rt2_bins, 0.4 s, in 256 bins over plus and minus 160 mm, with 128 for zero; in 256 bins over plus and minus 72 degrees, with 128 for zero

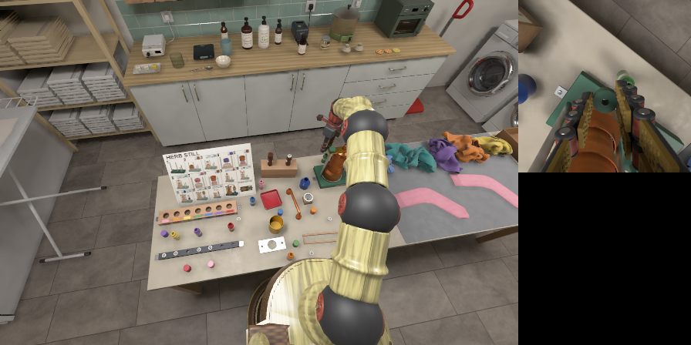R 786 -195 966, 0 0 -100, 72 -69 1, 27. Base. Camera 53 186 1895, 53 -2 -85, -3 -100 0

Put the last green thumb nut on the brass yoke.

0 118 93 190 128 128 136 224 128 128 128
